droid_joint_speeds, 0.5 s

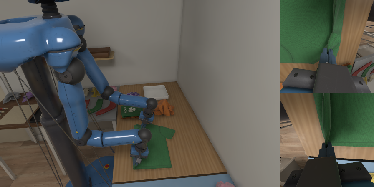R joints 13 -11 104 0 -108 -92, 297 -267 45, -27 5 -96, 94 -19 -27, 5. L joints -36 20 72 0 -110 -81, 413 -26 80, -25 18 -95, -85 43 30, 5. Torso joints 740. Camera 204 -869 895, 20 83 -53, 96 -26 -5

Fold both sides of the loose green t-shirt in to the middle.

[-0.01, 0.13, -0.22, -0.01, -0.04, 0.01, 0.93, 0.01, 0.32, -0.76, -0.06, 0.30, -0.36, 0.93, 0.000]
